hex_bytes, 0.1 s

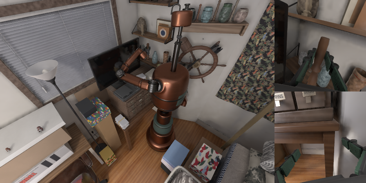R 440 1549 1372, -79 15 59, 57 -19 80, 138. L 100 702 1535, 26 10 96, 96 0 -27, 32. Camera 2256, -4 70 71, 100 6 0

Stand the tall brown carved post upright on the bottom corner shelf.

8008008008008008000007357E98B6800800800FFC
